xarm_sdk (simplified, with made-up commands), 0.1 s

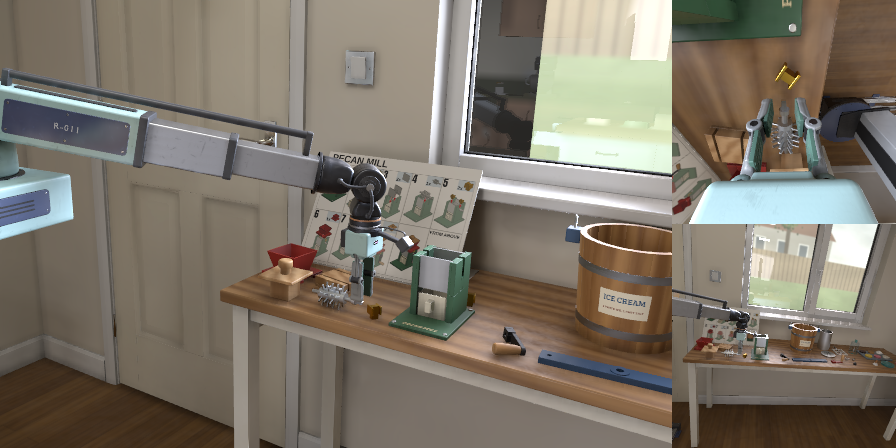R 430 -622 51, 0 0 -100, -100 9 0, 28. Base. Camera -742 -1102 540, 87 41 -26, 43 -90 3
arm.set_servo_cartesian([429.6, -621.6, 51.2, -179.9, 0.2, -95.4])
arm.set_gripper_position(248)
base.move(0.0, 0.0, 0.0)

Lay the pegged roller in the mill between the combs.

arm.set_servo_cartesian([429.6, -621.6, 34.2, -179.8, 0.1, -95.4])
base.move(-0.1, 0.0, 0.0)
